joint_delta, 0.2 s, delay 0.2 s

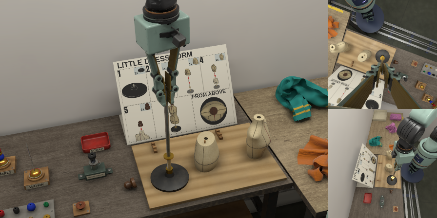R joints -5 17 118 0 44 29, 626 49 335, 0 0 -100, 40 92 0, 11. Torso joints 145. Camera -20 800 1009, 53 -61 -59, -77 -63 -4

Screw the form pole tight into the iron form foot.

R500501499501502880489
